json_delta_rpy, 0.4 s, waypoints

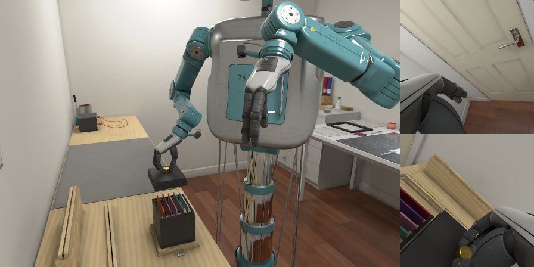R 190 -315 200, 0 1 -100, 69 -72 0, 15, tips 15 32 124, 22 63 125, 3 62 125. L 526 108 489, 0 0 -100, -100 0 0, 96, tips 15 12 123, 21 -106 124, 4 -106 125. Base. Camera 1050 232 635, -87 -41 -28, -42 91 -1

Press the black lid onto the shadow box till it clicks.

{"right": {"position": {"x": 75.1, "y": 58.7, "z": 2.5}, "rotation": {"roll": 0.0, "pitch": 0.0, "yaw": 0.5}, "grip": 0.01, "thumb": {"thumb_x": 1.2, "thumb_y": 15.7, "thumb_z": -4.9}, "index": {"index_x": -0.8, "index_y": -9.6, "index_z": -2.9}, "middle": {"middle_x": 0.5, "middle_y": -5.6, "middle_z": -2.1}}, "left": {"position": {"x": 0.0, "y": -0.1, "z": -0.3}}, "base": {"forward": -0.3, "left": -0.1, "turn_left": 0.0}}
